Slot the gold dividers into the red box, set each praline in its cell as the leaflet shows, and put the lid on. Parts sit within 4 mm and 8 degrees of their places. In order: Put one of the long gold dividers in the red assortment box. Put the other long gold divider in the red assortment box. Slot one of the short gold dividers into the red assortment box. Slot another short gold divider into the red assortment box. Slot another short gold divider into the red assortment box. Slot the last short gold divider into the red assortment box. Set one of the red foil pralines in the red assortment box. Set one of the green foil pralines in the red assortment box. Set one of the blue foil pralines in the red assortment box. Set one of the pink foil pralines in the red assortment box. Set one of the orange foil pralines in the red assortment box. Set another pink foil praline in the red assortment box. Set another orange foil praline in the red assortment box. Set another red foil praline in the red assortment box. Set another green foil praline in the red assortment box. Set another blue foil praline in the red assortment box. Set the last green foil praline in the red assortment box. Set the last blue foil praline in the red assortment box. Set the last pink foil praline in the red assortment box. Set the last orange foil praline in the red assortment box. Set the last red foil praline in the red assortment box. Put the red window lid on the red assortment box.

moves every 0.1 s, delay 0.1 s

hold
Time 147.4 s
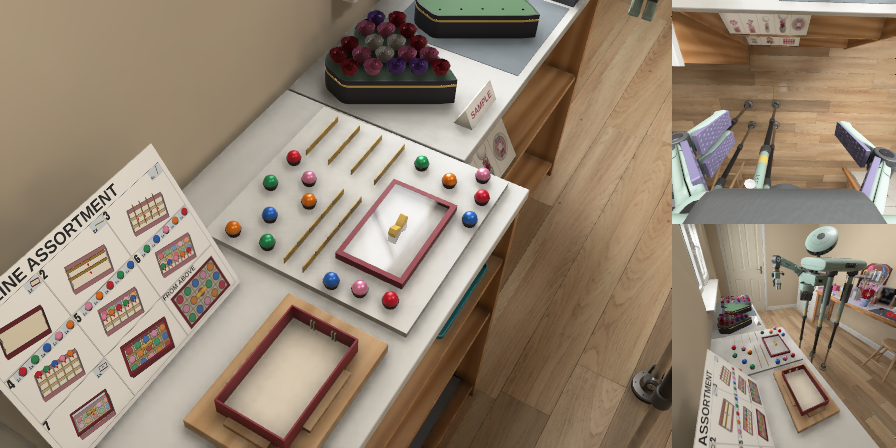C549 R652728598500600500552500586120e732697570

Re499506505
Re498516513
Re497522518
Re496517515
hold
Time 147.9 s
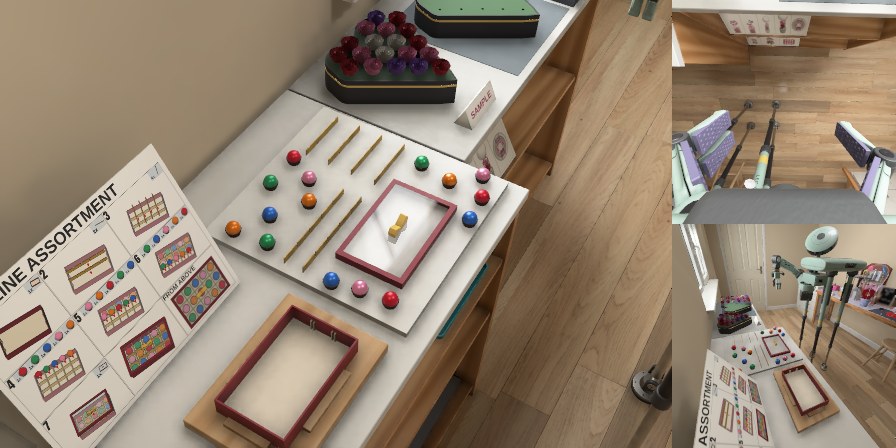C549 R652728598500600500552500586120e731703574

hold
hold
B500501500
B500504500
B501509500
B501514500
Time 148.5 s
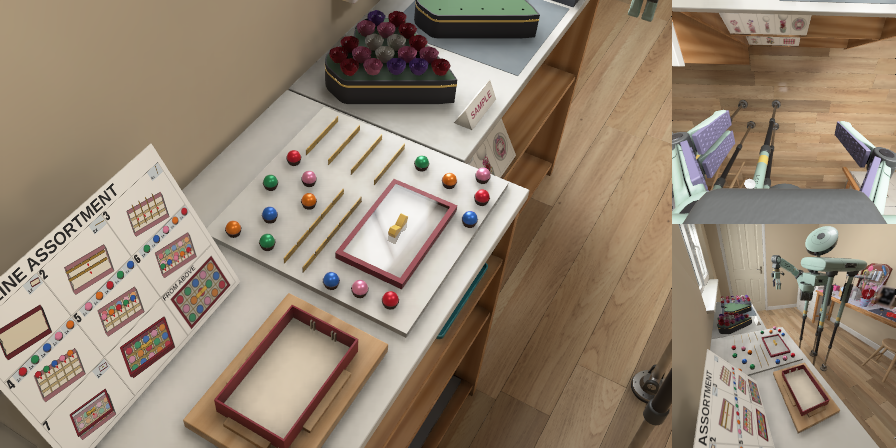C549 R651728598500600500552500586120e731704575

B501518500
B501522500
B502526500
B502529500
B502532500
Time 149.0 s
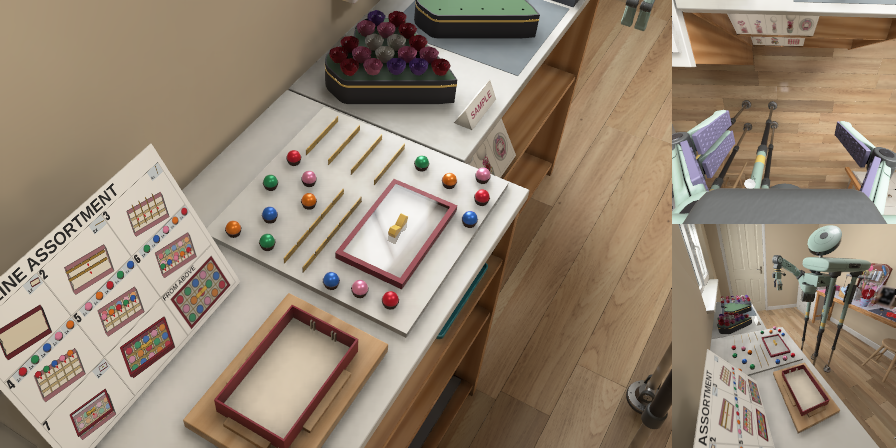C549 R645728589500600500552500586120e725704567

B502536501
B502538501
B502540500
B503541500
B503543500
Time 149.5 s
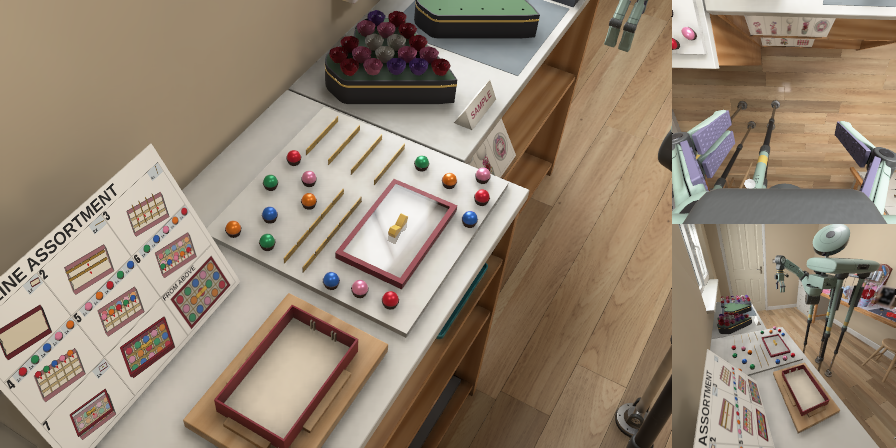C549 R634728573500600500552500586120e713704551

B503544500
B503545500
B503544501
B502542501
B502543500
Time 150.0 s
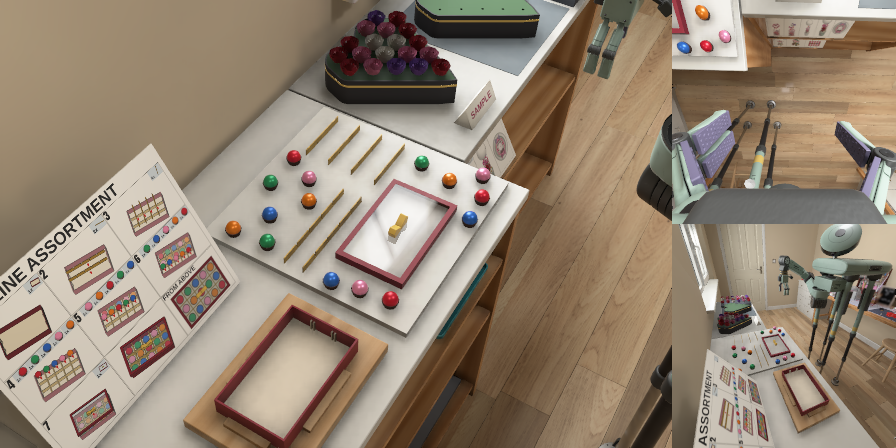C549 R620728553500600500552500586120e700704532

B503540500
B503539500
B502536500
B502534500
B502531500
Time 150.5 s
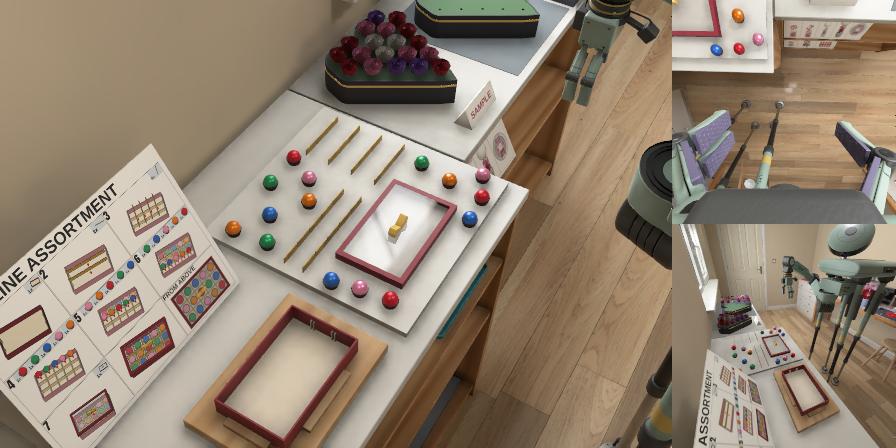C549 R608728536500600500552500586120e687704514

B502528500
B501524501
B501519501
B501516500
B501511500
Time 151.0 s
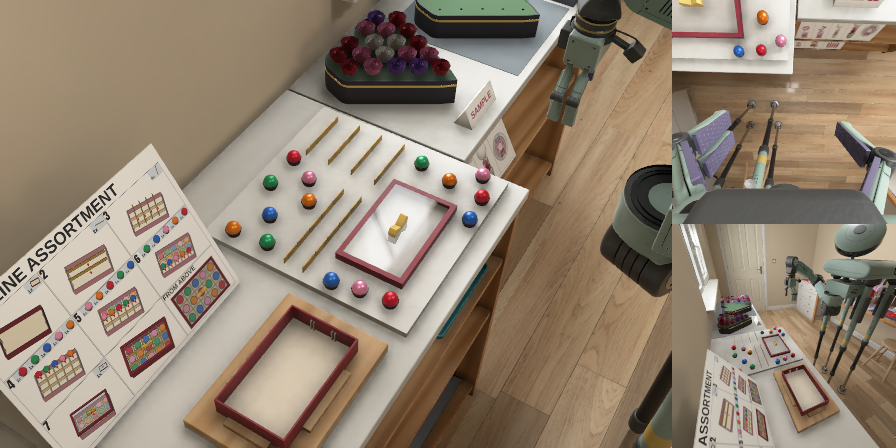C549 R600728524500600500551500586120e679704502

B500507500
hold
hold
hold
hold
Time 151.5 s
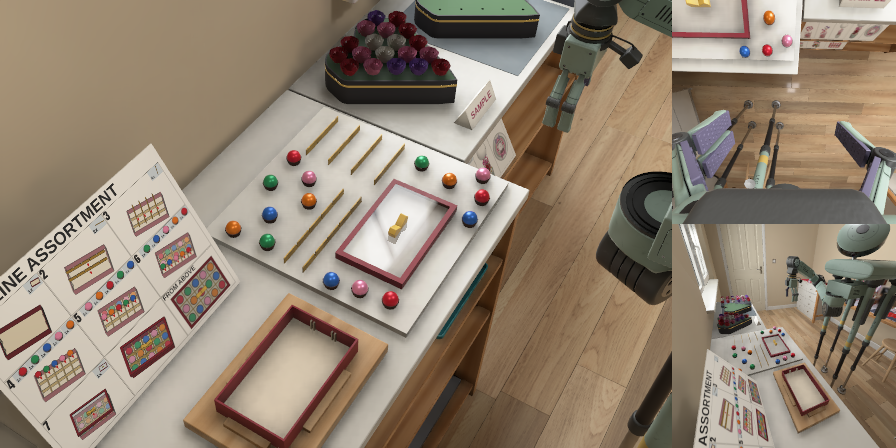C549 R598728521500600500551500586120e677704499

hold
R494502499500500500460e498490497
R486504499500499500460e495481495
R475508497500495500460e486485506
R464511496500491500460e477492519
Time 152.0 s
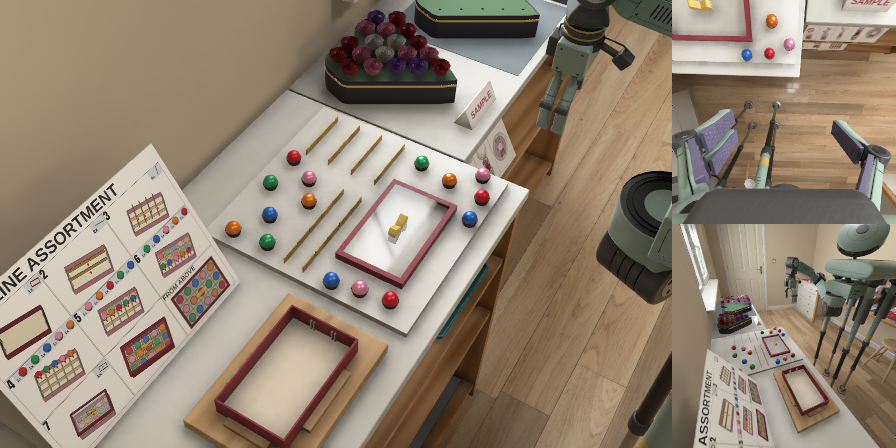C549 R594729521500600500550500586110e676700498

R460513496500486500460e472497526
R463512497500483501460e472501525
R463511496500482501460
R465511496500482501460
R465511497500482501460
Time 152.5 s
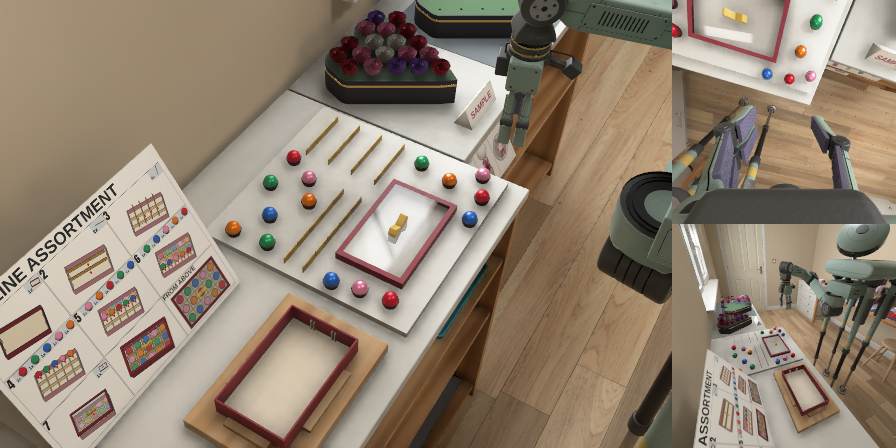C549 R573736519501600500524500597065e662699511

R464511497500482501460e468503520
R464511496500482500463
R464511496501481500500
R465511497501482501500
R465511497500482501500e467506513
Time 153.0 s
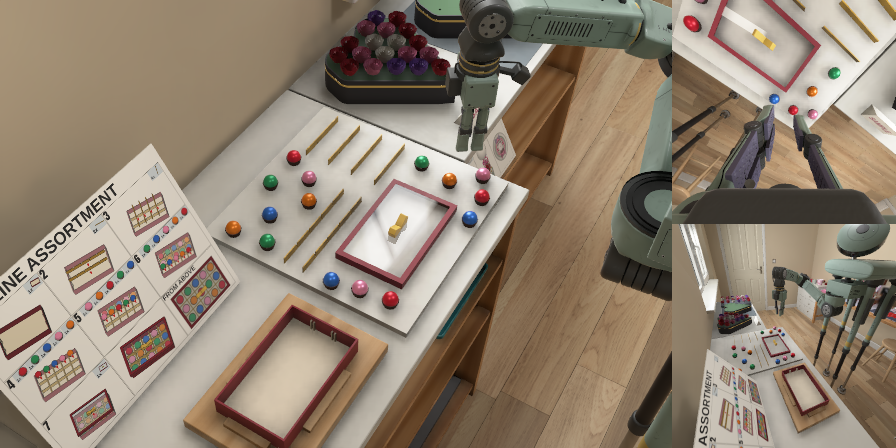C549 R554742517501600500489500599020e643701522

R465512496500482501500e466506511
R464511496500482501500e465507510
R464511496500481501500e464508509
R465511497500482501500e465508507
R465511497501482501500e466509506
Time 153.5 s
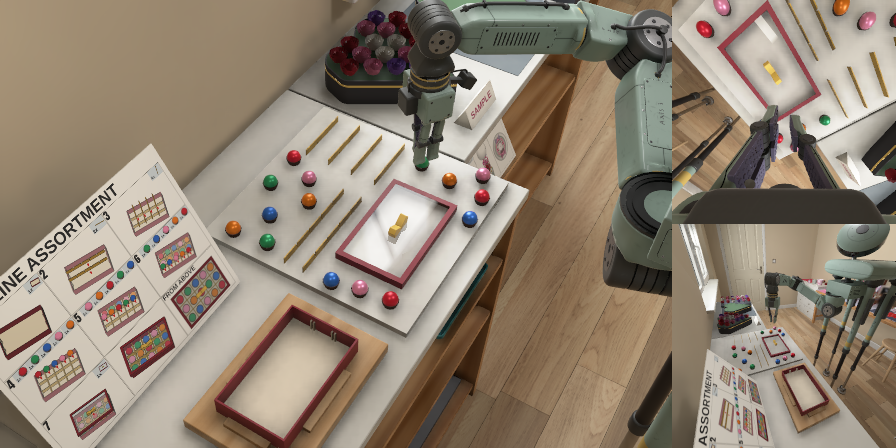C549 R535748515500600500456501590015e624705528

R465512497501482501500e466508504
R466513496500482500500
R467515496500482500500
R470518497501483501500
R473521497500484501500
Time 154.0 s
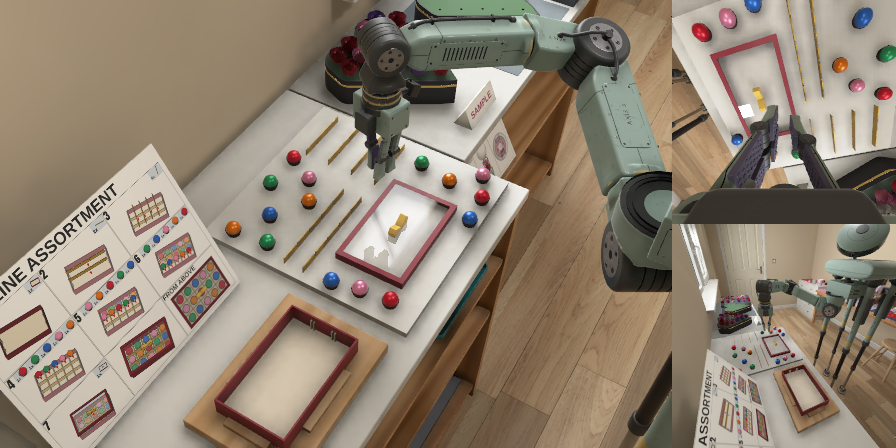C549 R516756513501600500429501570015e605710530

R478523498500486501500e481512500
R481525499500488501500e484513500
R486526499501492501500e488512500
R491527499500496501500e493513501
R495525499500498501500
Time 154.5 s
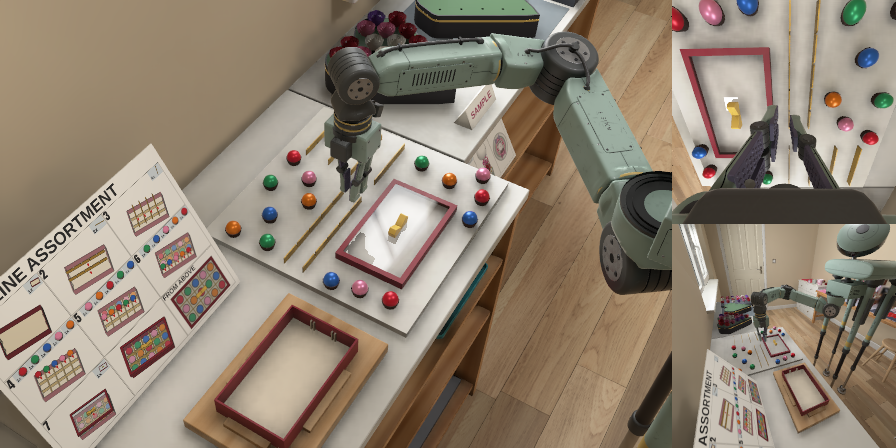C549 R506769512500600500415500553015e594717531

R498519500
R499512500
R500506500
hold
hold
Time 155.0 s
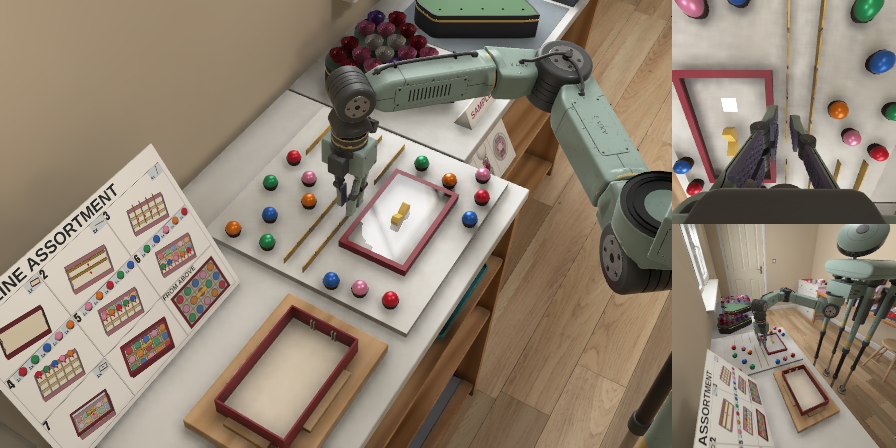C549 R505776512500600500415500552015e593722531

R500500500
hold
R499501499
R496502495
R492505490
R487510483
R484513479e481503495
